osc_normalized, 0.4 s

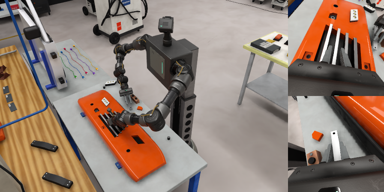R 328 -147 18, 11 77 -63, 99 -15 0, 23. L 548 32 83, 10 -78 -62, -99 -13 0, 26. Base. Camera 850 1315 1344, -32 -71 -63, -89 45 -4

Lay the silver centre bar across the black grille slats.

[0.002, 0.000, 0.053, 0.000, 0.000, 0.000, 0.99, -0.033, 0.030, 0.277, -0.003, -0.001, 0.016, 0.53, 0.000, 0.000, 0.000]
